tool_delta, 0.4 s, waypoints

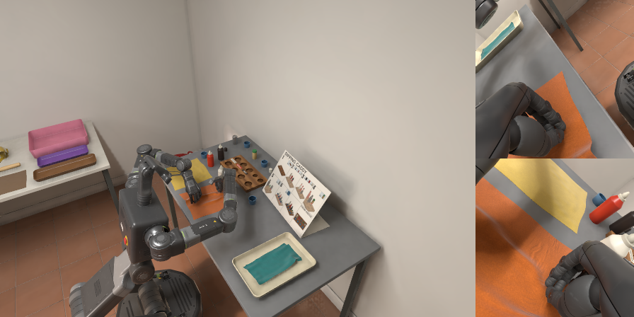R -139 1255 1417, 0 100 0, -48 0 87, 0, tips 15 44 122, 21 56 125, 4 57 124, -13 56 122, -28 58 109. L -301 1254 1330, 1 100 -1, -49 1 87, 0, tips 14 -44 124, 21 -53 126, 4 -53 124, -13 -51 122, -28 -53 109. Base. Camera 1281, -1 58 81, 100 2 0

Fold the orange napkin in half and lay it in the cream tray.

R500498494500500500519t500484503i500509501m500508501r500510500l500510500 L500500495500500500510t501511501i499492500m500492501r500489500l500490500 B500500500
